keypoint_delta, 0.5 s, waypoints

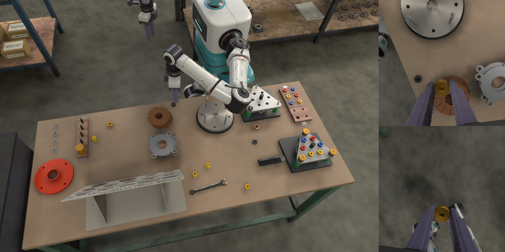R -211 991 1227, 0 100 0, 31 0 95, 29. L -61 982 789, 0 100 0, 0 0 -100, 29. Base. Camera 1157, 0 84 54, 100 0 0

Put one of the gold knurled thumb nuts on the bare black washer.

R500500500509500527491499473 L501500499500500528500500471 B500500619
